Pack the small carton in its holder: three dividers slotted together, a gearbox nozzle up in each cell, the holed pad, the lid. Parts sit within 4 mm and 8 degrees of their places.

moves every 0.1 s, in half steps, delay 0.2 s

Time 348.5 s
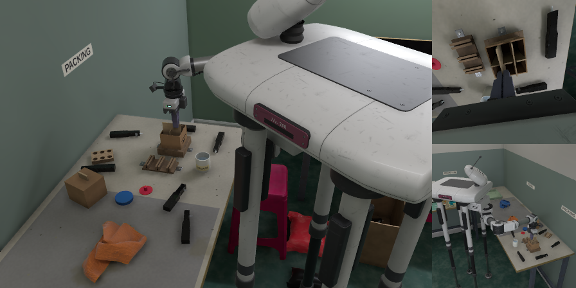C535 R462705564501600499523501597001e552637565

R500516500
hold
hold
R501504502
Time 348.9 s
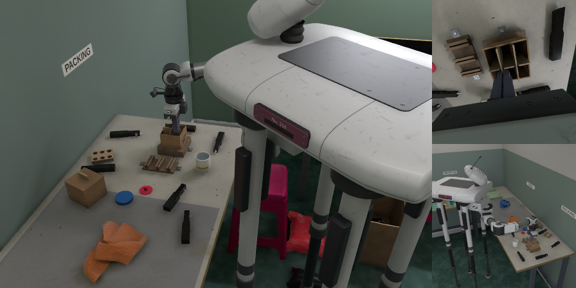C535 R462709564501600499523501597001e551639565

R501500502
R500496500
R500492500
hold
hold
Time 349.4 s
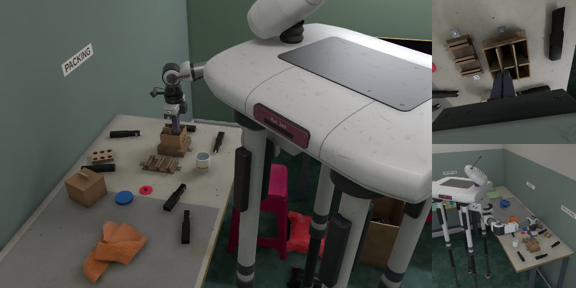C535 R462709564501600498523501597001e551639565

hold
R500504500
R500506500
R500508500
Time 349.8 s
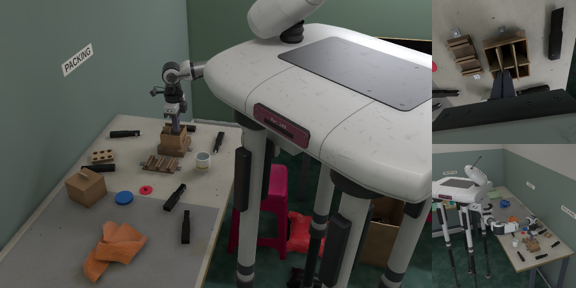C535 R462708564501600499523501597001e551638565

R500506500
hold
hold
R500504500500500500513
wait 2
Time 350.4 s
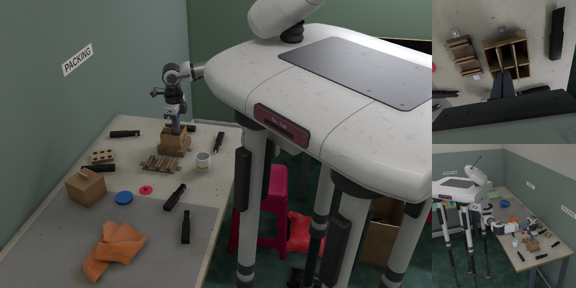C535 R462709564501600499523501597001e551639565

hold
hold
R500500500
hold
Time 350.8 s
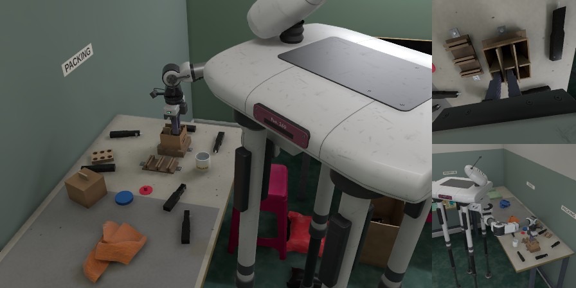C535 R462710564501600499523501597014e551639565

hold
R497482502
R490466506500498504524
R475462517502494511500
R459470529503490517500
R437482543504488523500
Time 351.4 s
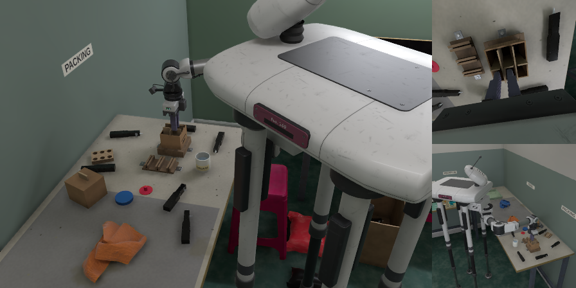C535 R460705565499600499522501598014e551637565

R422494553504486530500
R413504561505484532500
R411514562504484530500
R411524562502484531500
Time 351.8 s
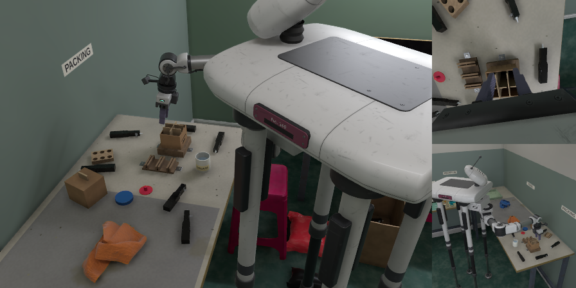C535 R447702574481598500513502599038e549641566

R415536560502484531500
R424550552502484534500
R435560544501486532500
R456564531500488528500
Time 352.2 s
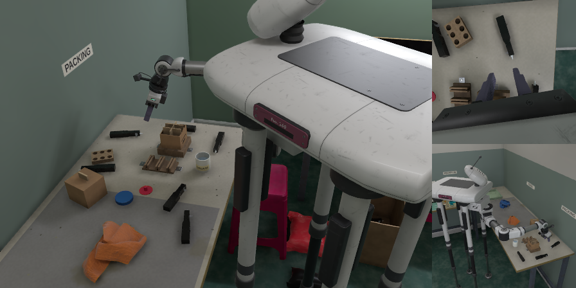C535 R429708587461592498500502600038e541653569

R471558517500490523500
R486536508501494513500
hold
R499500498501500502500
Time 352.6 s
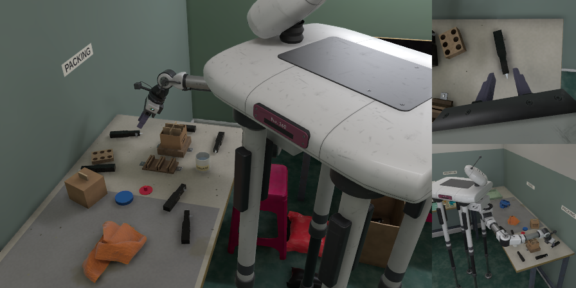C535 R420721592445583493492503600038e539668568

hold
R500500500
R500502500
R497516499
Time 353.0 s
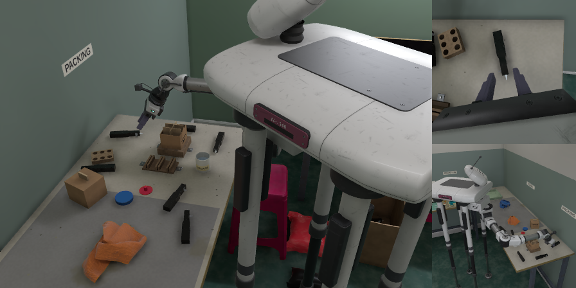C535 R420721592444582494491502600038e539670568

R496532498
R492536498
R490532499
R490524499
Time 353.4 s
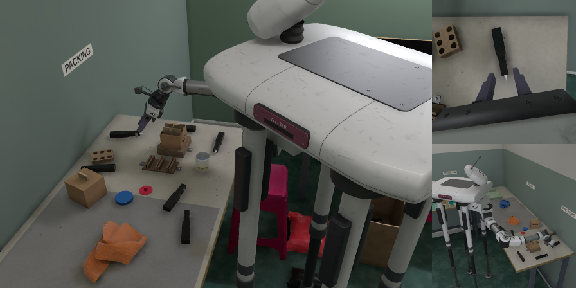C535 R419725592444583493491502600038e539672568

R493516500
hold
R497502499
R500500500500498500462
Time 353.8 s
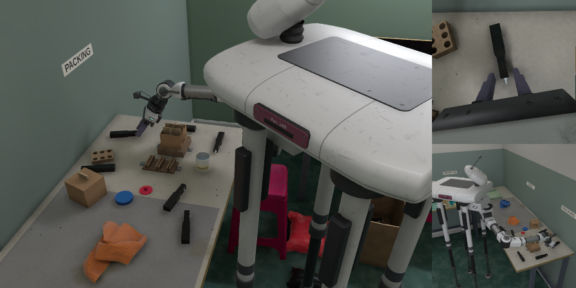C535 R417730591444583494491502600038e536674567

hold
R500500500500500500500
hold
hold
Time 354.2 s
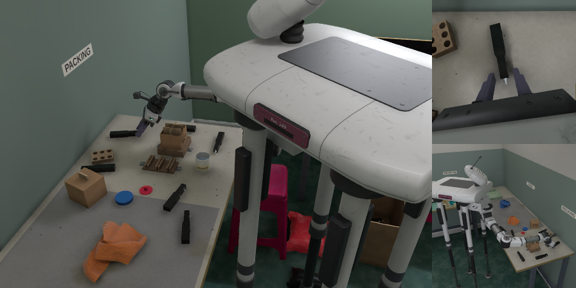C535 R417730591444583493490502600034e536674567

hold
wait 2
R500482500501504497500
R502464499500508493500
R504450500499516487500
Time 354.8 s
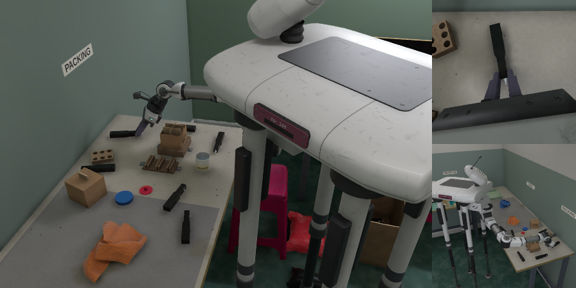C535 R417730591444583493491502600016e536674567

R508446498500522481500
R510444497500526477500
R513446495497528476500
R517448494495530475500
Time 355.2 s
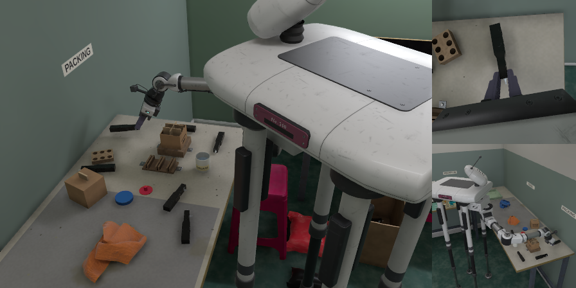C535 R418719591453588500504502600016e533661569

R520448490493530474500
R522450489493530474500
R524450486492530475500
R526454485490530476500
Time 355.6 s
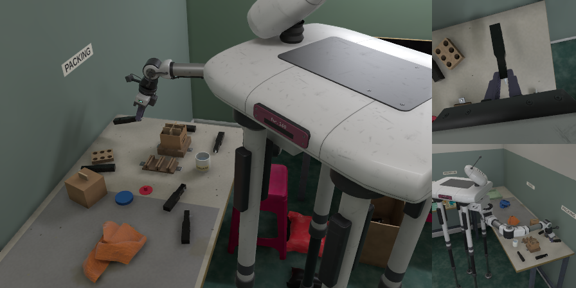C535 R422710590469595505523502597016e529651569

R526454482490530476500
R527456479488530477500
R529456478487530478500
R530458480485530479500
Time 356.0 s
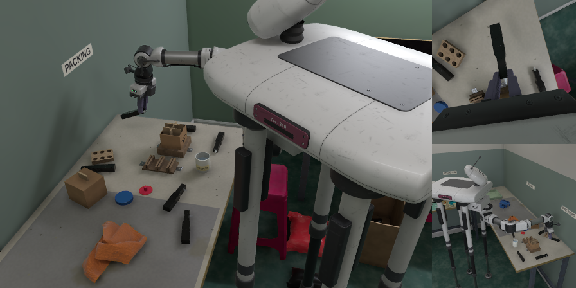C535 R427700587488599504544501590016e523641567

R531460477485530479500
R531464477483530480500
R530466475481530481500
R531466474481530481500
